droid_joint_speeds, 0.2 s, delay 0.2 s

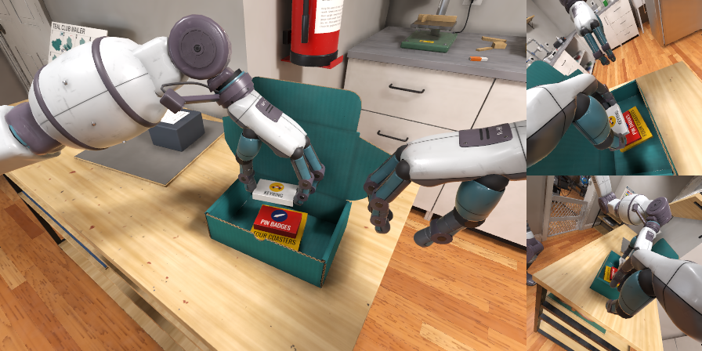R joints 69 64 -58 104 112 -64 -65, 599 -254 155, 0 14 -99, 1 99 14, 30, tips 21 33 153, 30 83 154, 6 83 154. L joints 61 26 -49 103 64 -77 -26, 633 -46 118, 1 1 -100, -17 99 1, 70, tips 22 -11 153, 30 -102 154, 6 -102 154. Torso joints 501. Base. Camera 298 -211 441, 68 39 -62, 47 -88 -3

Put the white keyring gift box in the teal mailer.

[0.00, 0.00, 0.00, -0.01, 0.01, 0.00, -0.01, 0.75, 0.000, 0.000, 0.000, 0.000, 0.000, 0.000, 0.000, 0.000, 0.000, -0.10, -0.02, -0.05, -0.12, -0.06, 0.14, -0.12, 0.54, 0.000, 0.008, 0.004, 0.000, 0.000, 0.000, -0.001, -0.005, -0.001, 0.000, 0.000, 0.000, 0.00]
